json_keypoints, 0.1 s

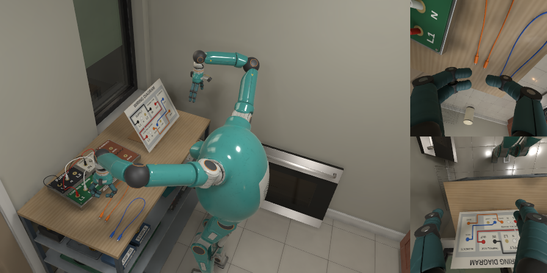R 319 -355 329, 0 0 -100, 0 100 0, 126, tips 0 -75 146, 12 74 147, -12 74 147. L 477 389 125, 2 17 -99, -95 -31 -8, 22, tips 0 20 129, 12 -19 130, -12 -19 131. Base. Camera -281 1179 1386, 25 -72 -64, -92 -38 7
{"right": {"points": [318.7, -354.7, 449.1, 318.9, -427.8, 329.1, 318.9, -281.7, 329.1], "thumb": [0.0, -74.9, 145.6], "index": [11.5, 73.6, 146.7], "middle": [-11.5, 73.6, 146.7]}, "left": {"points": [474.4, 368.7, 242.8, 457.5, 382.6, 123.0, 497.1, 395.8, 126.3], "thumb": [0.0, 20.1, 129.5], "index": [11.5, -18.7, 130.4], "middle": [-11.5, -19.0, 130.5]}, "base": [0.0, 0.0, 0.000]}

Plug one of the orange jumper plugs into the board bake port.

{"right": {"points": [318.7, -354.6, 449.3, 318.9, -427.7, 329.3, 318.9, -281.6, 329.3]}, "left": {"points": [479.6, 389.0, 196.5, 462.4, 413.4, 78.4, 503.5, 421.6, 81.5], "index": [11.5, -19.2, 130.2], "middle": [-11.5, -19.4, 131.2]}, "base": [0.0, 0.1, 0.000]}
